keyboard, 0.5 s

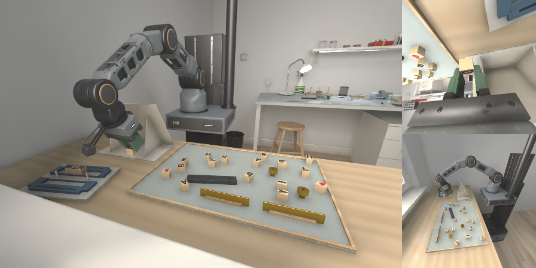R -211 217 541, 19 86 46, -93 0 38, 23. Base. Camera 312, 0 33 94, 100 1 0

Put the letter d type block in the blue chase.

> a73 s21 e48 x23
